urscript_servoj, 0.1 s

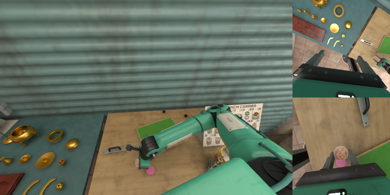R joints 57 40 -101 124 -134 65 18, 372 -76 89, 8 25 -97, 96 -29 0, 44. L joints -27 131 26 100 125 -77 25, 549 405 501, 0 0 -100, 0 -100 0, 110. Torso joints 787. Base. Head -20 40. Camera 136 -27 787, 72 -26 -65, -34 -94 0
servoj([1.0019, 0.6926, -1.7592, 2.1600, -2.3425, 1.1392, 0.3218]) # right
rq_move(153) # right
servoj([-0.4663, 2.2932, 0.4500, 1.7523, 2.1824, -1.3491, 0.4438]) # left
rq_move(0) # left
set_torso([0.787])
set_base([0.000, 0.000, 0.0000])
set_head([-0.3485, 0.6995])

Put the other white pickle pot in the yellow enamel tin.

servoj([1.0497, 0.8570, -1.7557, 2.2632, -2.2831, 1.1172, 0.2427]) # right
rq_move(176) # right
servoj([-0.4662, 2.2926, 0.4495, 1.7533, 2.1816, -1.3482, 0.4440]) # left
set_base([0.000, 0.000, 0.0004])
set_head([-0.3469, 0.7001])
